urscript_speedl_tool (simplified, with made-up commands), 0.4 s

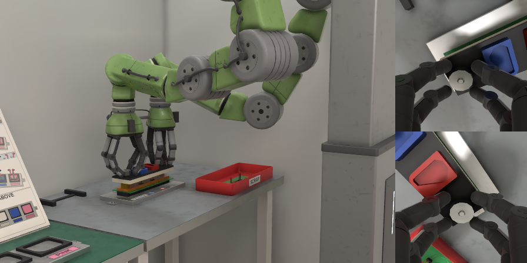R -104 327 1636, 0 100 0, -37 0 93, 24, tips 19 -20 146, 18 20 147, -18 18 147, -18 -20 147. L -188 326 1502, 0 100 0, 85 0 53, 22, tips 19 19 146, 18 -19 147, -18 -19 147, -18 19 146. Base. Camera 407, 0 15 99, 100 0 0

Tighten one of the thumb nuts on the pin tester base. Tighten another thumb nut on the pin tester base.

right: speedl(in_tool([0.000, -0.001, -0.024, 0.00, 0.00, 0.00]), a=5)
right: rq_move(206)
right: set_thumb([0.000, -0.004, 0.000])
right: set_index([0.000, 0.001, 0.001])
right: set_middle([0.000, 0.005, 0.000])
right: set_ring([0.000, -0.003, -0.001])
left: speedl(in_tool([-0.001, 0.000, -0.023, 0.00, 0.00, 0.00]), a=5)
left: rq_move(207)
left: set_thumb([0.000, 0.003, 0.000])
left: set_index([0.000, -0.003, 0.000])
left: set_middle([0.000, -0.003, 0.000])
left: set_ring([0.000, 0.004, 0.000])
set_base([0.000, 0.000, 0.000])
